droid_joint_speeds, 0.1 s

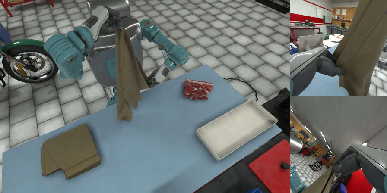R joints 114 10 -21 42 132 -95 -35, 442 -68 660, -31 76 -58, -21 53 82, 0, tips 12 36 124, 21 46 124, 8 49 126. L joints 72 26 -34 101 91 -79 41, 475 19 335, -44 -62 -65, -81 59 -2, 0, tips 14 -39 125, 19 -50 126, 5 -48 126. Torso joints 272. Base. Camera 964 -230 956, -53 26 -81, 47 88 -2

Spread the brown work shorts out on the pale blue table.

[0.00, 0.00, 0.00, 0.00, 0.00, 0.00, 0.00, 1.00, 0.000, 0.000, 0.000, 0.000, 0.000, 0.000, 0.000, 0.000, 0.000, 0.00, 0.00, 0.00, 0.00, 0.00, 0.00, 0.00, 1.00, 0.000, 0.000, 0.000, 0.000, 0.000, 0.000, 0.000, 0.000, 0.000, 0.000, 0.000, 0.000, 0.00]
